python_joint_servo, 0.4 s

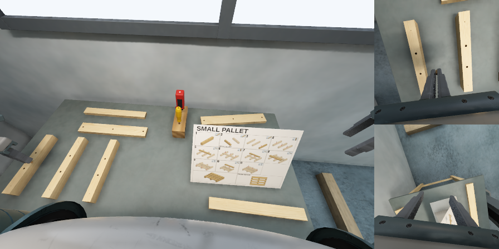R joints 109 89 -107 117 -89 91 -39, 423 -542 279, 0 0 -100, -91 40 0, 76. L joints 91 102 -115 94 88 -67 -8, 313 735 118, 0 -1 -100, 0 -100 1, 6. Torso joints 771. Base. Head 5 54. Camera 125 7 727, 59 5 -81, 9 -100 0
right.servo_j([1.905, 1.561, -1.873, 2.038, -1.556, 1.593, -0.677])
right.gripper.move(0.076)
left.servo_j([1.596, 1.783, -2.002, 1.645, 1.544, -1.165, -0.134])
left.gripper.move(0.006)
torso.move(0.771)
base.move(0.000, 0.000, 0.000)
head.move(0.087, 0.939)

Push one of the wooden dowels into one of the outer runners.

left.servo_j([1.566, 1.757, -2.040, 1.423, 1.648, -1.100, -0.352])
left.gripper.move(0.000)
